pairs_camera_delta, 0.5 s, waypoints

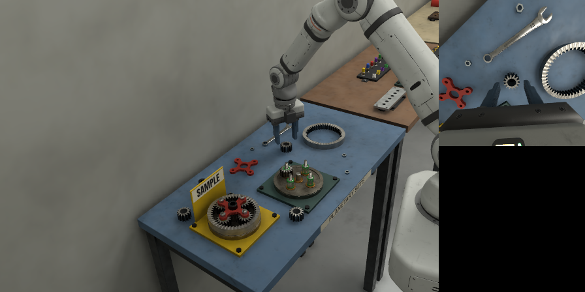R 219 -28 1411, 11 83 54, 94 -26 20, 51. Base. Camera 814, -11 -83 -54

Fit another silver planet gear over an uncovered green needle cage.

position x=+2 y=+24 z=+15 rotation rx=-0.1 ry=-0.4 rz=-0.3 grip=-17 | base forward=+0 left=+0 turn_left=+0.0
